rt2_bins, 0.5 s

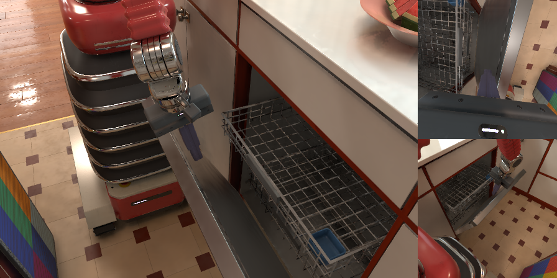R 614 72 664, -1 24 -97, 0 -97 -24, 0. Camera 1161 -127 1242, -68 29 -68, 39 92 0

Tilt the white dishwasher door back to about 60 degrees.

0 129 129 125 128 128 128 255
